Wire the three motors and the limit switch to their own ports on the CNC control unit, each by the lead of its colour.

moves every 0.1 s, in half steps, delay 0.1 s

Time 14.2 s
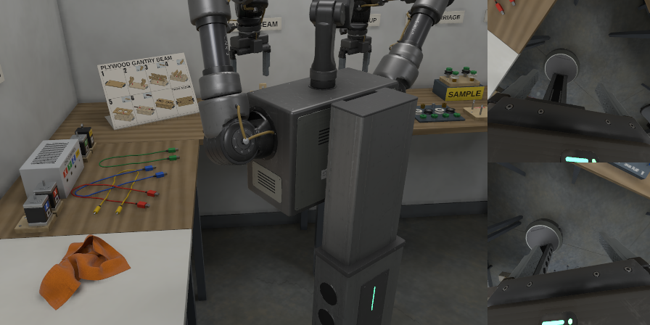C527 R598614653500600500583500556110e641536612 L503597594500600500583500556110e476517526

R498500500 B500500437
B500500443
B500500448
B500500453
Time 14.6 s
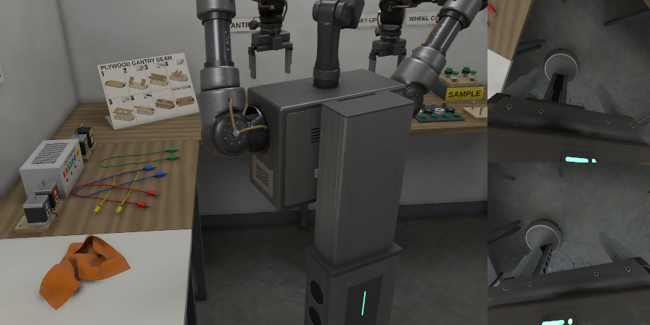C527 R622614642500600500592500540110e658536594 L518597601500600500592500540110e480517540

B500500458
R498498500 L498500498 B500500464
B500500470
B500500476
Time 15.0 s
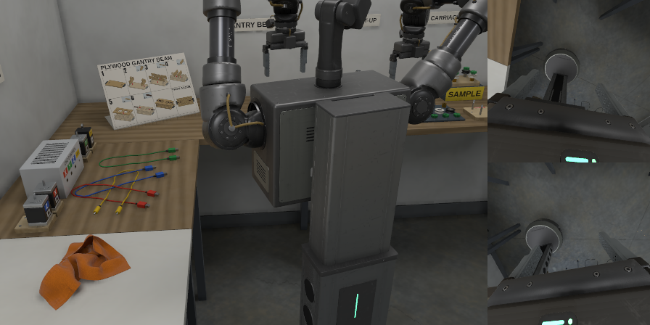C527 R637614633500600500596500529110e668536580 L529597604500600500596500529110e484517549

R496500500 B500500483
L496500500 B500500489
hold
B505500499
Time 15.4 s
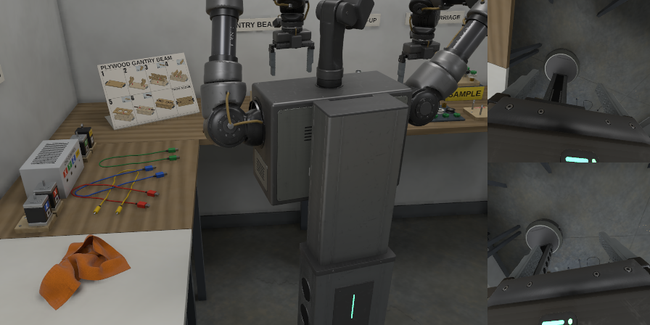C527 R643614629500600500597500524110e671536573 L533597605500600500597500524110e486517553

B513500501
B523500500
B533500500
B542500500
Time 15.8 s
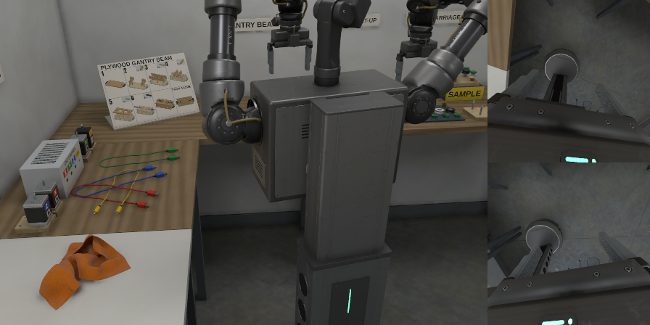C527 R641614634500600500597500524110e670536578 L531597610500600500597500524110e485517557

B550500500
B557500499
R498500502 B562500499
B567500499
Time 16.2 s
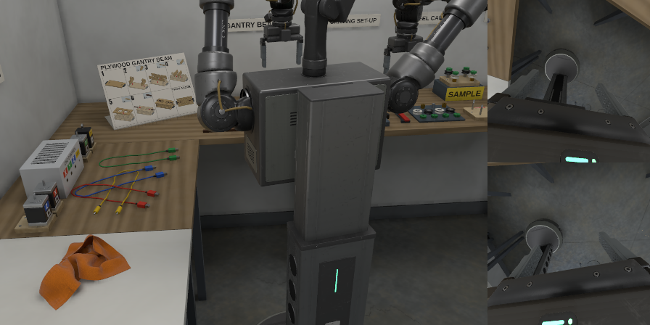C527 R636614656500600500597500524110e665536597 L526597632500600500597500524110e480517577

B570500499
B572500499
B571500499
B572500499
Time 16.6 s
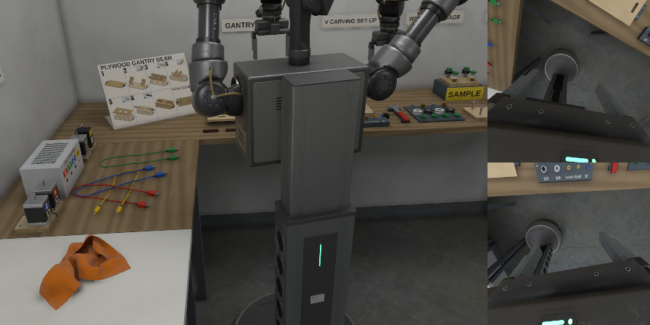C527 R629614685500600500597500524110e659536625 L519597661500600500597500524110e473517605

B568500499
B564500499
B559500499
B553500499
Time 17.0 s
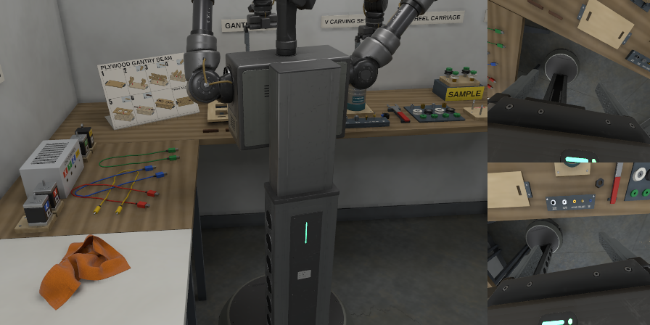C527 R622614712500600500597500524110e652536652 L513597689500600500597500524110e466517633

B546500500
B537500500
B528500500
B518500500
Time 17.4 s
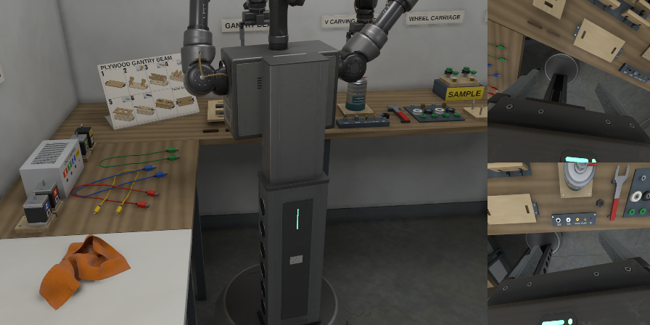C527 R618614730500600500597500524110e647536672 L508597707500600500597500524110e462517653

B509500500
B502500503
B499500509
B499500518
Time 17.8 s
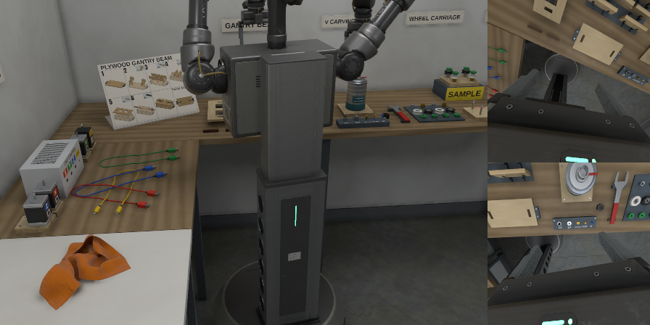C527 R617614733500600500597500524110e646536677 L508597709500600500597500524110e461517657

B500500527
R496500504 B501500535
R494500504 B500500542
B500500548
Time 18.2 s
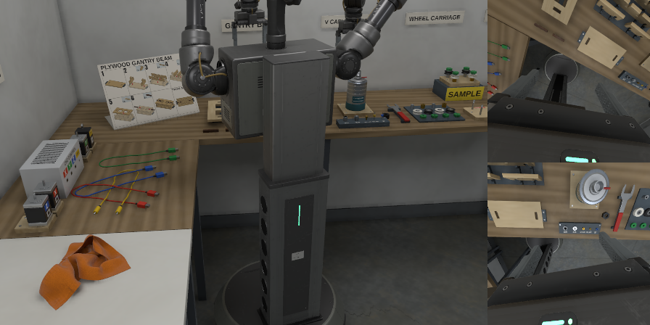C527 R607614740500600500595500532110e641536685 L500597708500600500595500532110e458517652

B500500556
L498498496 B500500561
B500500567
B500500571
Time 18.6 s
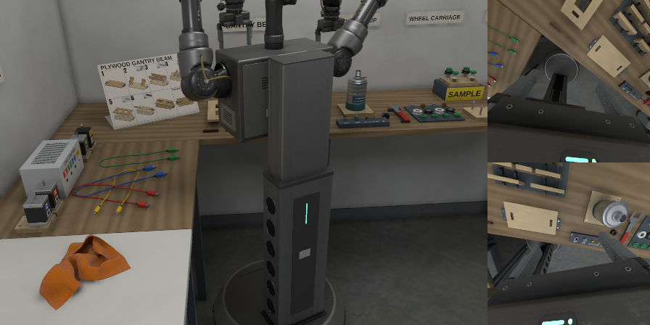C527 R585614752500600500588500547110e628536702 L485597702500600500588500547110e453517641

R498500500 B500500577
B500500581
R498498498 B500500583
B500500585
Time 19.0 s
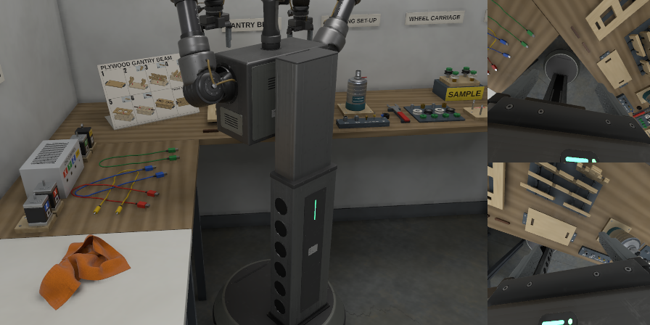C527 R552614762500600500575500566110e607536722 L466597690500600500575500566110e448517625

B500500586
B500500586
L500500498 B500500587
B500500587
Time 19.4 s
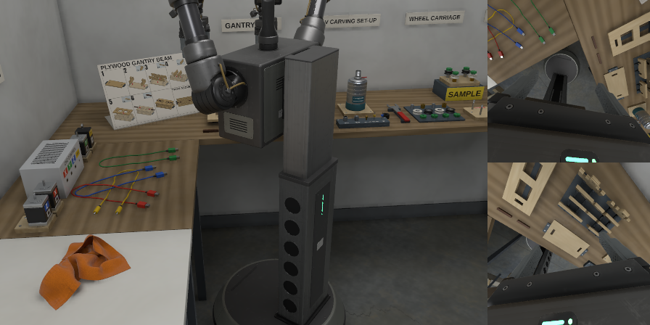C527 R515614764500600500557500582110e578536739 L449597673500600500557500582110e448517605

B500500583
B500500581
B500500576
B500500574
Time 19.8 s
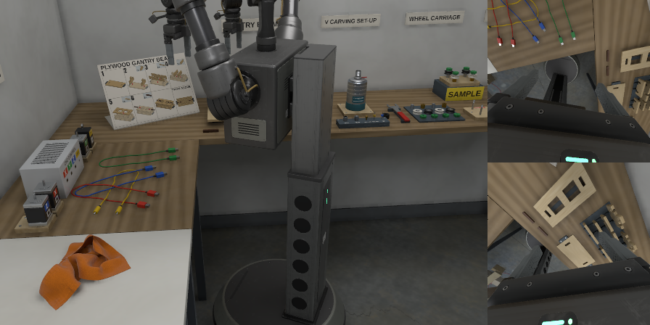C527 R479614757500600500535500594110e546536748 L437597653500600500535500594110e453517587

B500500569
B500500564
L500500500 B500500557
R502500500 B500500550
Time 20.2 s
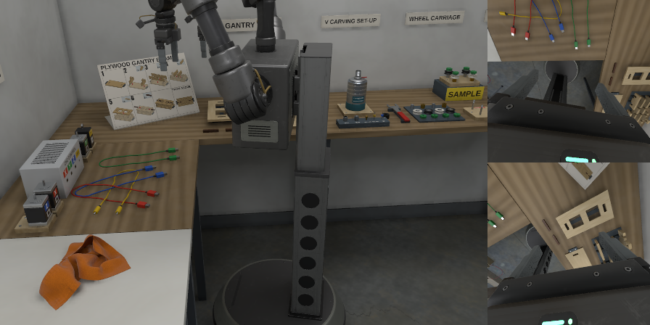C527 R452614745500600500516500599110e518536749 L431597634500600500516500599110e460517572

L502500502 B500500543
R502500502 B500500536
B500500529
R502500502 B500500521
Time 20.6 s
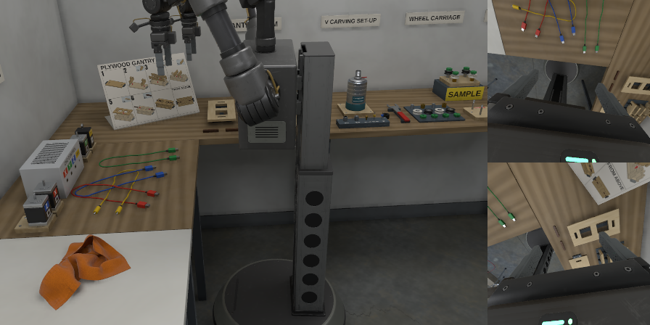C527 R437614735500600500504500600110e501536747 L430597623500600500504500600110e466517564

L500500502 B500500512
R502500502
hold
hold
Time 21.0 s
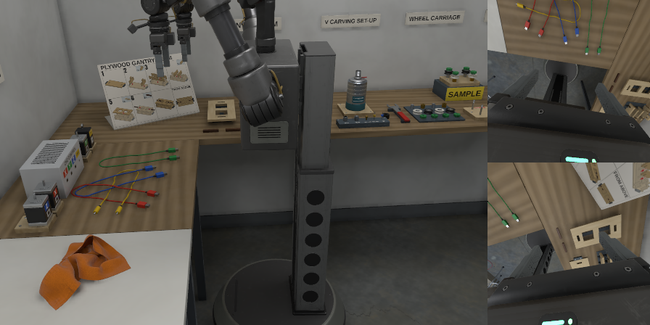C527 R434614732500600500501500600110e495536746 L429597620500600500501500600110e468517562

hold
hold
L496520496502496496460
L489544493503492492460
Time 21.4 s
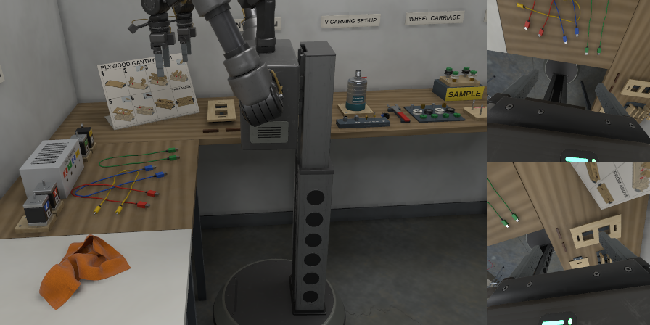C527 R434614733500600500501500600110e495536746 L429597621500600500501500600110e468517562

L481578489507488485460
L475602484509484481460
L471618482508480477460
L471622482508478475462
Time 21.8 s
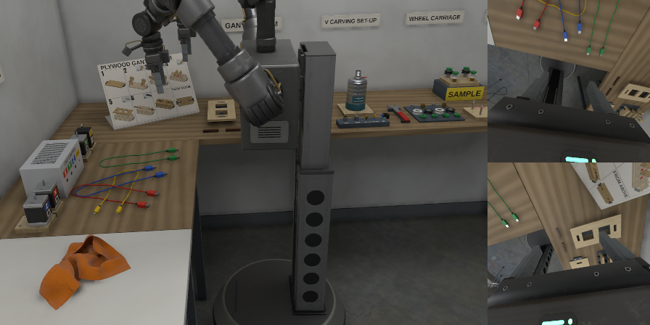C527 R434614733500600500501500600110e496536746 L425614618511599505491496600067e455524558

L473624482508478475500
L473622482506480475500
L473620484506480475500
L473622484504480474500
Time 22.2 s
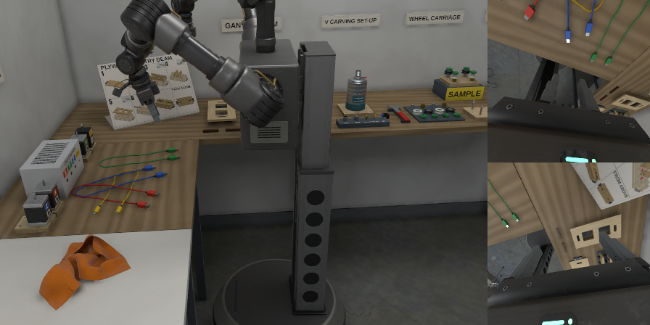C527 R434614733500600500501500600110e496536746 L419640615528595513475494597036e434542553

L471620482504482476500
L473618482502482476500
L477600486503484480500
L483580489501488484500
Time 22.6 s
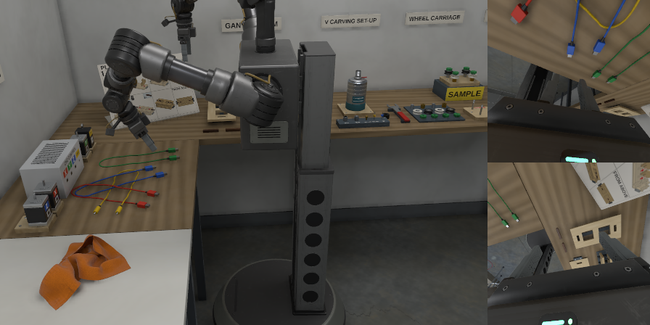C527 R434614733500600500501500600110e496536746 L413665611542588520461498592036e420565551

L489552493501492490500
L496528496502496494500
L498510498
L498504500
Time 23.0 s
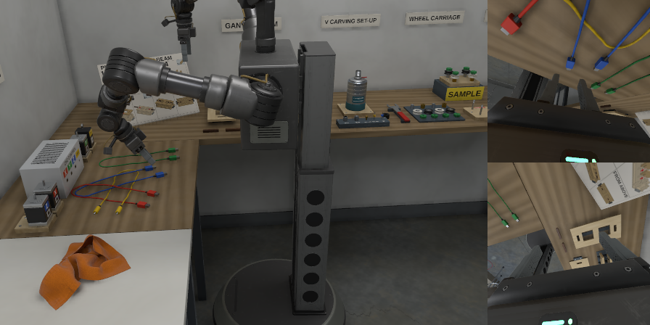C527 R434614733500600500501500600110e496536746 L411675610548585523457500590036e416577550

hold
L500500500
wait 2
L506514502500498500500
L510528505
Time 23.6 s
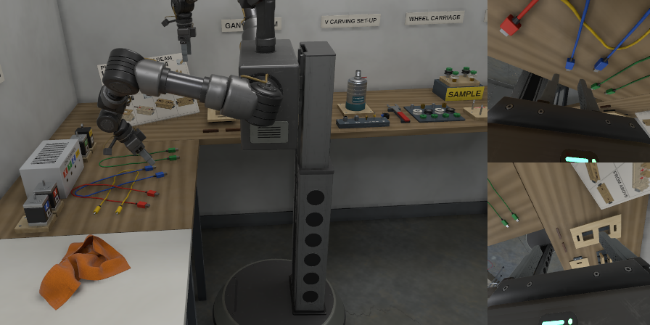C527 R434614733500600500501500600110e495536746 L411675610548585523457500590036e416578550

L517544509
L517550509
L517550507
L512542505
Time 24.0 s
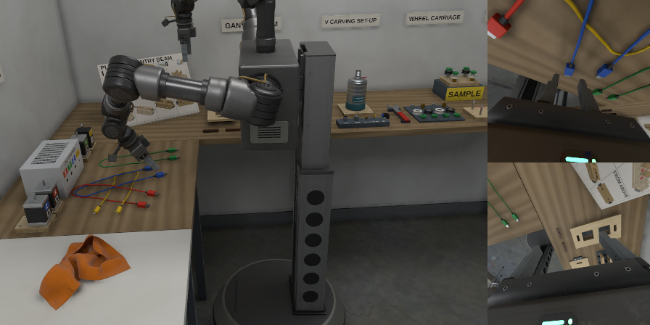C527 R434614733500600500501500600110e495536746 L414683612548585524456500590036e414583552

L508530503
L504518502
L502508502
hold
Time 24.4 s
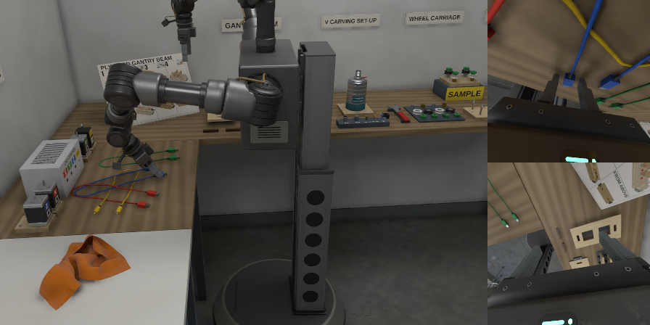C527 R434614733500600500501500600110e495536746 L416690612548585524456500590036e414588553

L500500500
L500500500500500500463
hold
hold
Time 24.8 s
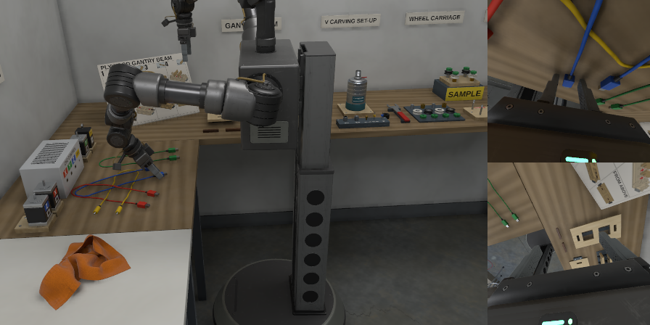C527 R434614733500600500501500600110e495536746 L416690612548585524456500590033e414589553

hold
hold
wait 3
L496480498496494500500
L490460499492488503500
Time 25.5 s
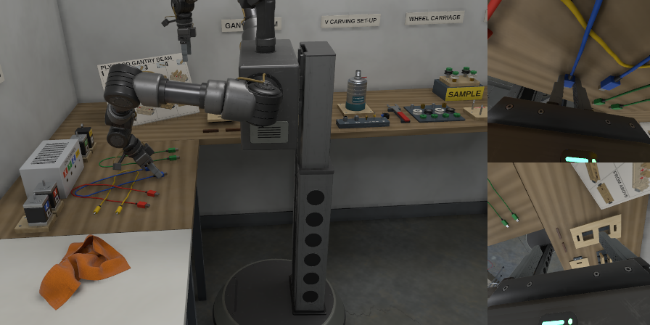C527 R434614733500600500501500600110e495536746 L416690612548585524456500590018e414589553

L478436500484476505500
L470428500478466506500
L460440501475452508500
L456464501471442510500
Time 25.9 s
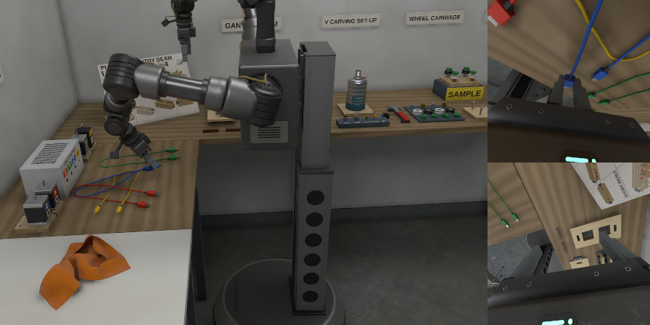C527 R434614733500600500501500600110e495536746 L412679612541588522442507581018e415579552

L450484500469434512500
L448494500471430514500e505486514
L448498500475428516500e503492512
L450498502479426518500e501498512
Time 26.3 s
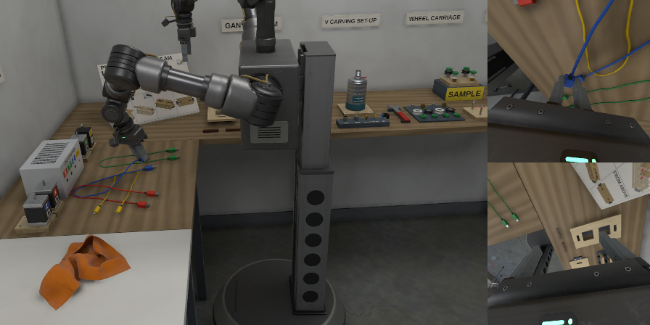C527 R434614733500600500501500600110e495536746 L402674612525595518412515545018e417575553

L450500502483426519500e501500512
L448500500485424519500
L448500500489424521500
L448500500493424521500
